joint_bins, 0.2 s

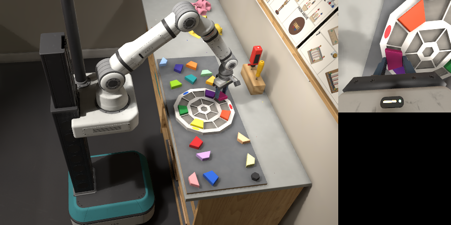R joints -6 48 96 0 37 68, 628 61 77, 0 0 -100, -88 -47 0, 44. Torso joints 524. Base. Camera 26 -1119 1311, 18 65 -74, 98 -20 6

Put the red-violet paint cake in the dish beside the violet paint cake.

128 132 127 128 125 128 80 128 128 128 128
